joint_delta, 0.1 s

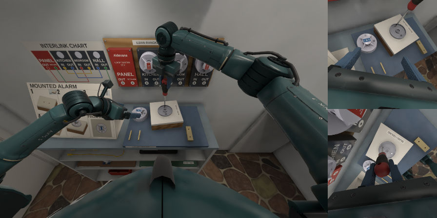R joints 92 8 -79 66 80 -95 -84, 568 -11 1067, 16 2 -99, -62 -77 -12, 32. L joints 33 53 -36 128 -127 68 20, 463 155 994, 56 -42 -71, -59 -81 2, 105. Torso joints 423. Base. Head -1 45. Camera 110 -1 1354, 71 -1 -71, -1 -100 0

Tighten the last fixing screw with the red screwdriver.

R502503497503506503212468 L501501501501501501500500 B500500500
